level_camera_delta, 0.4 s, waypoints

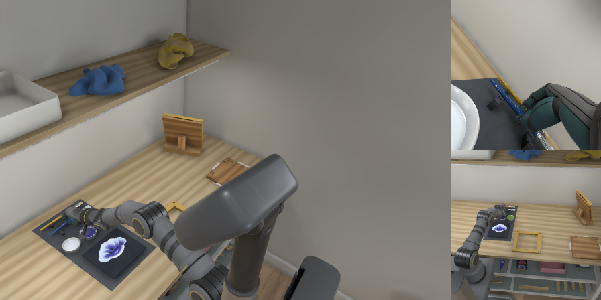R -510 1024 874, -44 86 25, -78 -50 36, 6, tips 13 30 104, 17 48 105, 3 48 105. Base. Camera 1049, 6 58 81, 99 -10 0

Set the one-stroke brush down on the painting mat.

R500500500500500500519t498487499i499510499m500512499
